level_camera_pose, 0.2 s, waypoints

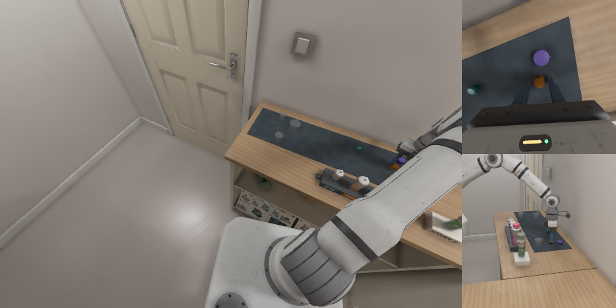R 712 677 407, -1 100 0, 74 1 -67, 38. Base. Camera 1569, 0 83 56, 100 0 0
R678669352499600500574501433038 B500500500

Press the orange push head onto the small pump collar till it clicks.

R678672352500600500574500433038
